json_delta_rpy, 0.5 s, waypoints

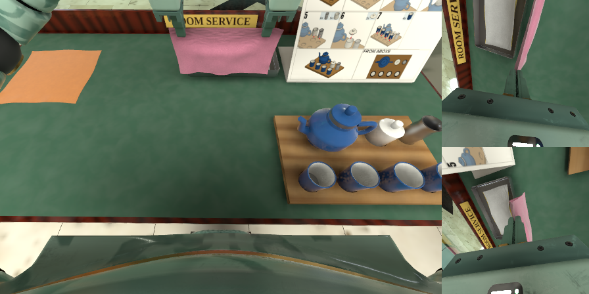R 600 -105 1005, 33 -1 -94, -94 1 -33, 2. L 602 91 1004, 33 1 -94, -94 1 -33, 2. Base. Head 0 63. Camera 189 0 1220, 45 0 -89, 0 -100 0

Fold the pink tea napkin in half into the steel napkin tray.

{"right": {"position": {"x": 22.2, "y": -4.3, "z": 1.3}, "rotation": {"roll": 0.0, "pitch": -3.2, "yaw": 0.0}, "grip": 0.03}, "left": {"position": {"x": 22.1, "y": -4.2, "z": 1.4}, "rotation": {"roll": 0.0, "pitch": -3.5, "yaw": 0.0}, "grip": 0.03}, "head": {"pan": 0.1, "tilt": 0.0}}
